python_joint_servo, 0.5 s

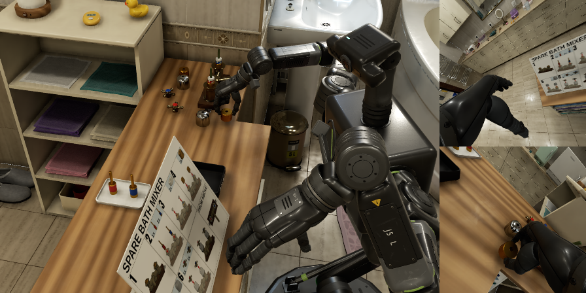R joints 108 121 -101 129 71 -57 23, 308 -494 846, 0 0 -100, 98 -18 0, 20, tips 14 21 124, 15 68 125, 6 45 63, -10 43 56, -22 42 51. L joints 130 65 -60 93 89 -115 27, 405 394 1215, 0 0 -100, -100 0 0, 96, tips 15 12 123, 21 -106 124, 4 -106 125, -13 -107 122, -28 -104 102. Torso joints 194. Base. Camera 579 870 1838, -14 -76 -64, -99 16 2
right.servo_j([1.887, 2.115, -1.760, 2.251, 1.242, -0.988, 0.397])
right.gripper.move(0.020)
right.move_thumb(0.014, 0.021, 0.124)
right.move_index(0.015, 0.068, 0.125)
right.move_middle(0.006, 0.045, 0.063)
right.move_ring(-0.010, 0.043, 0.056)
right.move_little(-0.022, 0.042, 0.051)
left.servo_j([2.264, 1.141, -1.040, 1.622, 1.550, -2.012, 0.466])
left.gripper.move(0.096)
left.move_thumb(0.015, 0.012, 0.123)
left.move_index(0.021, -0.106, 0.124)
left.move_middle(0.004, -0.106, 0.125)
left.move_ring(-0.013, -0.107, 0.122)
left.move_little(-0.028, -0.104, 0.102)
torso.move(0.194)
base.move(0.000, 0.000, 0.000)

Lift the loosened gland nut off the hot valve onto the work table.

right.servo_j([1.899, 2.120, -1.841, 2.250, 1.184, -0.940, 0.414])
right.gripper.move(0.004)
right.move_thumb(0.017, 0.044, 0.118)
right.move_index(0.018, 0.046, 0.118)
right.move_ring(-0.010, 0.044, 0.056)
left.servo_j([2.260, 1.143, -1.041, 1.625, 1.550, -2.008, 0.467])
torso.move(0.195)
